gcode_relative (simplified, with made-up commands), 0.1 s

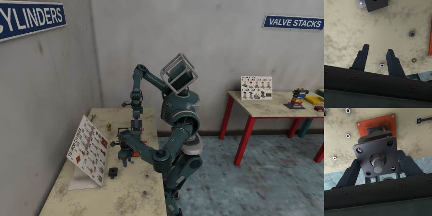R 339 2 246, 0 1 -100, 2 -100 -1, 80. L 393 253 114, -1 0 -100, -49 -87 1, 38. Base. Camera 310 1091 967, -12 -87 -48, -99 11 5

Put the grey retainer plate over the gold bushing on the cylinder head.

T1 G91 G1 X-0.3 Y0.3 Z-3.7 A0.0 B0.0 C0.0 S71.0
